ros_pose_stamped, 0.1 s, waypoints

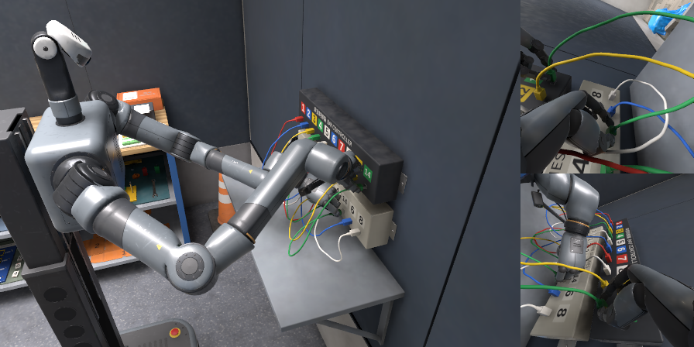R 723 -233 284, 60 -4 -80, 27 95 15, 2, tips 17 33 123, 25 59 125, 6 45 63, -14 43 56. L 721 -134 122, 61 -1 -79, -35 89 -29, 1, tips 14 -34 122, 25 -60 124, 6 -45 64, -14 -43 56. Base. Camera 276 -961 870, 21 81 -55, 96 -28 -4
right_pose: {position: {x: 0.7234, y: -0.2327, z: 0.2841}, orientation: {x: 0.152, y: 0.936, z: 0.031, w: 0.315}}
right_gripper: {position: 0.0024}
right_thumb: {thumb_x: 0.0168, thumb_y: 0.0331, thumb_z: 0.1233}
right_index: {index_x: 0.0246, index_y: 0.0588, index_z: 0.1248}
right_middle: {middle_x: 0.0056, middle_y: 0.0451, middle_z: 0.0634}
right_ring: {ring_x: -0.0136, ring_y: 0.0429, ring_z: 0.0564}
left_pose: {position: {x: 0.7211, y: -0.1345, z: 0.1223}, orientation: {x: -0.220, y: 0.920, z: -0.083, w: 0.314}}
left_gripper: {position: 0.0012}
left_thumb: {thumb_x: 0.0143, thumb_y: -0.0345, thumb_z: 0.1223}
left_index: {index_x: 0.0246, index_y: -0.0596, index_z: 0.1240}
left_middle: {middle_x: 0.0056, middle_y: -0.0449, middle_z: 0.0638}
left_ring: {ring_x: -0.0136, ring_y: -0.0433, ring_z: 0.0561}
base: {forward: 0.0000, left: 0.0000, turn_left: 0.000}

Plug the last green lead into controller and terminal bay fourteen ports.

right_pose: {position: {x: 0.7264, y: -0.2345, z: 0.2839}, orientation: {x: 0.152, y: 0.936, z: 0.031, w: 0.315}}
right_gripper: {position: 0.0014}
right_thumb: {thumb_x: 0.0197, thumb_y: 0.0475, thumb_z: 0.1181}
right_index: {index_x: 0.0236, index_y: 0.0447, index_z: 0.1194}
right_middle: {middle_x: 0.0056, middle_y: 0.0442, middle_z: 0.0633}
right_ring: {ring_x: -0.0134, ring_y: 0.0421, ring_z: 0.0564}
left_pose: {position: {x: 0.7227, y: -0.1329, z: 0.1221}, orientation: {x: -0.221, y: 0.920, z: -0.083, w: 0.314}}
left_gripper: {position: 0.0000}
left_thumb: {thumb_x: 0.0178, thumb_y: -0.0468, thumb_z: 0.1186}
left_index: {index_x: 0.0237, index_y: -0.0468, index_z: 0.1192}
left_middle: {middle_x: 0.0056, middle_y: -0.0449, middle_z: 0.0637}
left_ring: {ring_x: -0.0134, ring_y: -0.0424, ring_z: 0.0569}
base: {forward: -0.0002, left: 0.0000, turn_left: 0.000}
